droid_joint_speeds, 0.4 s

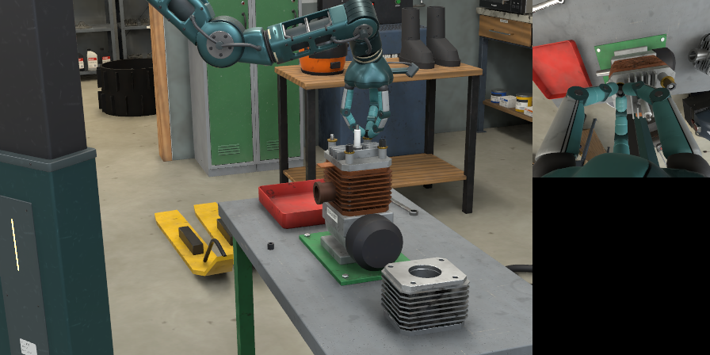R joints 59 38 68 37 -90 115, 408 -411 259, -1 0 -100, -98 -21 1, 9, tips 0 -14 151, 10 6 151, -12 7 151. Torso joints 828. Base. Camera -1029 -1163 664, 78 55 -30, 57 -82 -3

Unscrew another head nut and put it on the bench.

[0.01, 0.01, -0.02, 0.03, -0.03, -0.08, 0.93, 0.000, -0.012, 0.004, 0.020, 0.010, 0.010, -0.019, 0.008, 0.009, 0.000, 0.000, 0.000, 0.000]
